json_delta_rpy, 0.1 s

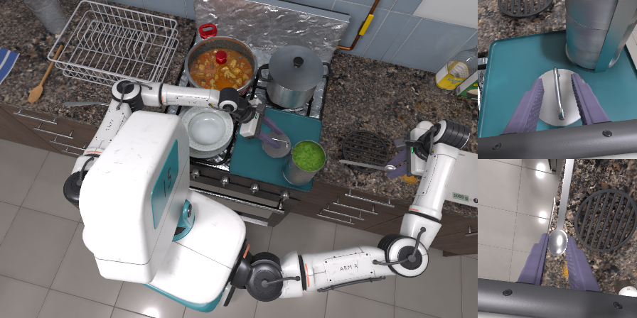R 508 -501 212, 2 2 -100, 97 24 2, 27. L 508 -131 104, 13 -70 -71, -98 -18 0, 45. Base. Camera 8 -163 1093, 35 12 -93, 41 -91 4

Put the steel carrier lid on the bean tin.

{"right": {"grip": 0.00}, "left": {"position": {"x": -0.3, "y": -0.1, "z": -1.6}}}
